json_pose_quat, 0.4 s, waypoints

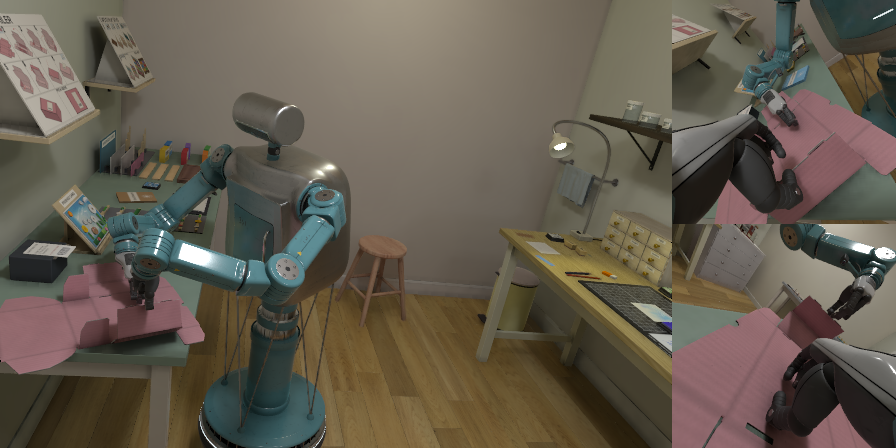R 492 -35 802, 5 19 -98, 26 95 20, 10, tips 17 29 106, 17 65 107, 6 43 74. L 560 146 912, 0 -4 -100, 19 98 -4, 11, tips 17 -27 106, 18 -62 108, 6 -43 67. Base. Camera 1068 1160 1570, -70 -63 -34, -70 69 16
{"right": {"position": [0.492, -0.035, 0.802], "rotation": [0.014, 0.131, 0.987, 0.097], "gripper": 0.010, "thumb": [0.017, 0.029, 0.106], "index": [0.017, 0.065, 0.107], "middle": [0.006, 0.043, 0.074]}, "left": {"position": [0.560, 0.146, 0.912], "rotation": [0.000, -0.094, -0.995, 0.021], "gripper": 0.011, "thumb": [0.017, -0.027, 0.106], "index": [0.018, -0.062, 0.108], "middle": [0.006, -0.043, 0.067]}, "base": [0.000, 0.000, 0.000]}

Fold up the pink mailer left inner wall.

{"right": {"position": [0.492, -0.036, 0.795], "rotation": [0.012, 0.131, 0.986, 0.100], "gripper": 0.014, "thumb": [0.017, 0.025, 0.109], "index": [0.018, 0.065, 0.107]}, "left": {"position": [0.560, 0.145, 0.939], "rotation": [0.005, -0.094, -0.993, 0.069], "gripper": 0.027, "thumb": [0.016, -0.019, 0.106], "index": [0.016, -0.075, 0.107], "middle": [0.006, -0.044, 0.074]}}
